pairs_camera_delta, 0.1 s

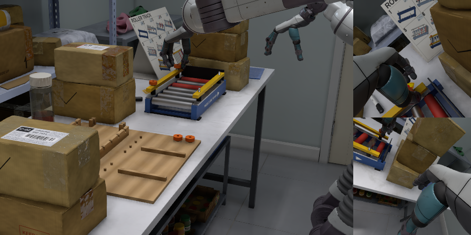R 436 -259 2072, -3 94 34, -80 -23 55, 119, tips 21 -14 152, 30 130 154, 6 130 155. L -1 -220 2077, -3 94 34, 84 21 -50, 35, tips 24 -30 154, 33 -84 155, 9 -85 155. Base. Camera 617, 3 -94 -34

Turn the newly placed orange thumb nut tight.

R: position x=-2 y=-1 z=-3 rotation rx=+0.2 ry=+0.0 rz=-0.1 thumb thumb_x=+0 thumb_y=+0 thumb_z=+0 index index_x=+0 index_y=+0 index_z=+0 middle middle_x=+0 middle_y=+0 middle_z=+0 | L: position x=-9 y=+13 z=-38 rotation rx=+0.4 ry=+0.0 rz=+0.1 grip=-2 thumb thumb_x=-3 thumb_y=-2 thumb_z=+0 middle middle_x=+0 middle_y=+0 middle_z=-1 | base forward=+0 left=+0 turn_left=+0.0
